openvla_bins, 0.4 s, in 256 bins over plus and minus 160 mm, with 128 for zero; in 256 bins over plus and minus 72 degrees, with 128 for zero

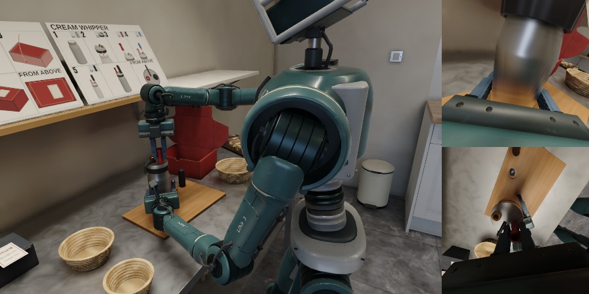R -206 28 976, 4 93 35, 100 -6 5, 19. L -220 162 1057, -24 -24 94, 97 -12 21, 77. Base. Camera 598, -3 -94 -35

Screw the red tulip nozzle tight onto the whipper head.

128 128 128 130 182 149 30 128 128 128 128 128 128 147 128 128 128
